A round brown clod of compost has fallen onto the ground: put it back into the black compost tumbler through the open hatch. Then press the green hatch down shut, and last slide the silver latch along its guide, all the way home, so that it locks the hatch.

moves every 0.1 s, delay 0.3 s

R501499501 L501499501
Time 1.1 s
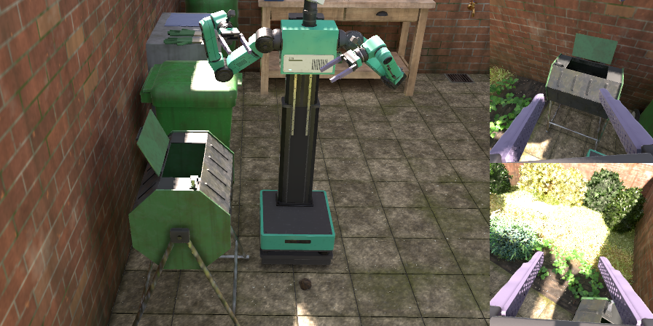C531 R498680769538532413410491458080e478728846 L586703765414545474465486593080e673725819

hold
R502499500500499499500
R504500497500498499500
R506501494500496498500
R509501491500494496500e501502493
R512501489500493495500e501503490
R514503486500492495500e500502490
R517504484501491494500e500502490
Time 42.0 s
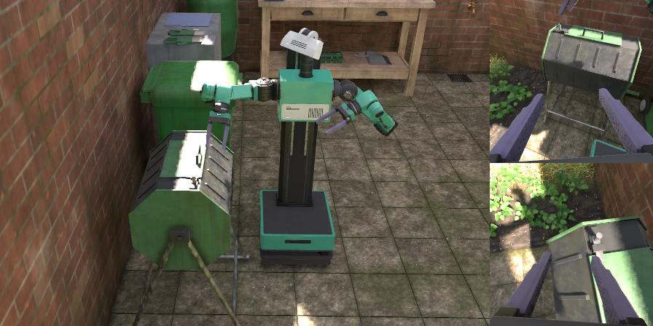C531 R473764719486582445403499524058e468746816 L586763765414545475465485593080e673786819

hold
hold
hold
hold
hold
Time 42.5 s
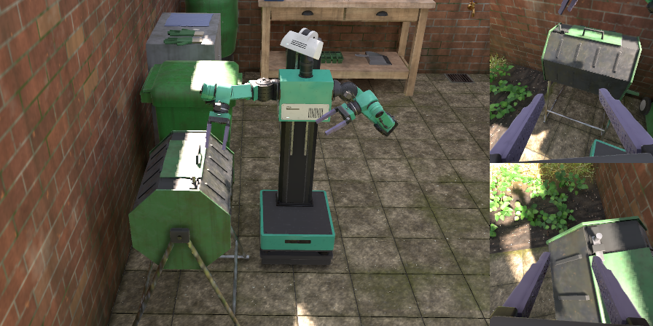C531 R473764719486582445403499524061e468746815 L586763765414545475465485593080e673786819

hold
hold
hold
hold
hold
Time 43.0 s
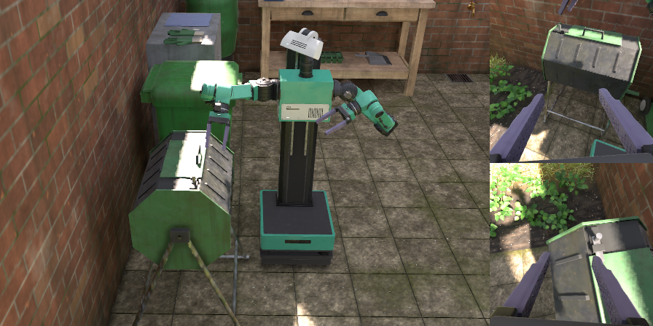C531 R473764719486582445403499524061e468746815 L586763765414545475465485593080e673786819

done
